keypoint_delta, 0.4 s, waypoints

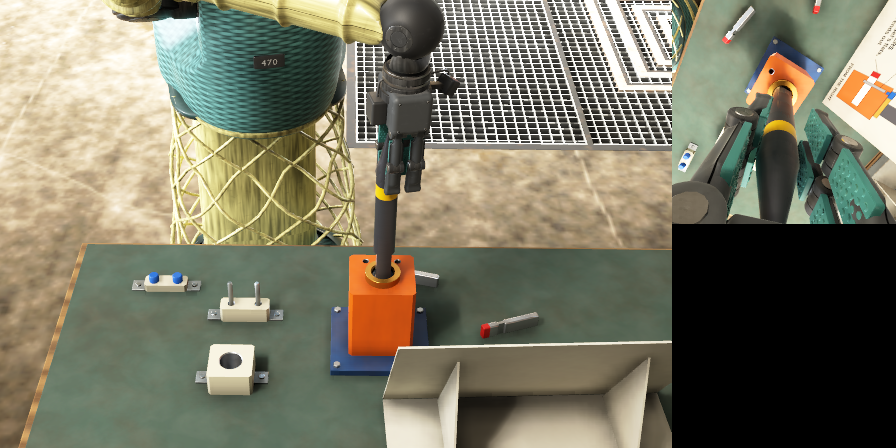R 93 866 1198, -2 100 -1, 24 0 -97, 31. Base. Camera 1201, 0 62 78, 100 0 0

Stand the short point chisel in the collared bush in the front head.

R500551500501501489496501511 B500500500
